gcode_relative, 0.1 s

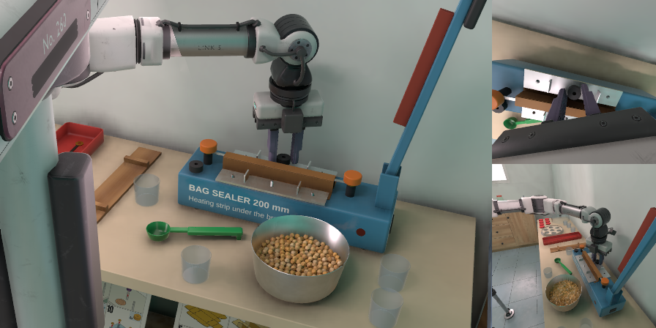R 741 -372 95, 8 -2 -100, 21 -98 4, 28. Base. Camera -300 -310 710, 85 0 -52, 4 -100 7

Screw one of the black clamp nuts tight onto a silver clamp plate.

G91 G1 X0.0 Y0.0 Z0.0 A-0.4 B0.1 C5.1 S11.3
